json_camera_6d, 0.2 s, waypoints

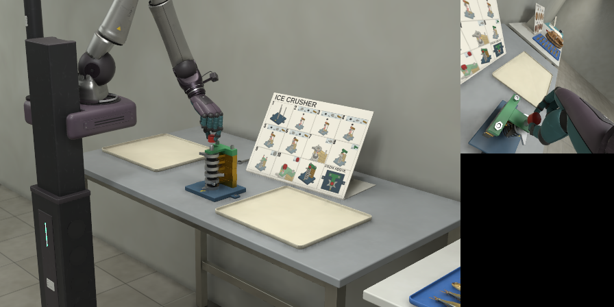R -58 -55 2260, 0 95 30, 68 22 -70, 9, tips 15 30 124, 15 63 125, 7 45 62, -10 42 56, -22 42 51. Base. Camera 813, 0 -95 -30
{"arm": {"position": [-0.058, -0.055, 2.260], "rotation": [0.734, -0.203, 0.648, 0.679, 0.219, -0.700], "gripper": 0.009, "thumb": [0.015, 0.030, 0.124], "index": [0.015, 0.063, 0.125], "middle": [0.007, 0.045, 0.062], "ring": [-0.010, 0.042, 0.056], "little": [-0.022, 0.042, 0.051]}, "base": [0.000, 0.000, 0.000]}

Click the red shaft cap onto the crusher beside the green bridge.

{"arm": {"position": [-0.059, -0.052, 2.264], "rotation": [0.734, -0.203, 0.648, 0.679, 0.218, -0.701], "gripper": 0.000, "thumb": [0.017, 0.049, 0.118], "index": [0.018, 0.045, 0.119], "middle": [0.007, 0.045, 0.062], "ring": [-0.010, 0.042, 0.056], "little": [-0.022, 0.041, 0.051]}, "base": [0.000, 0.000, 0.000]}
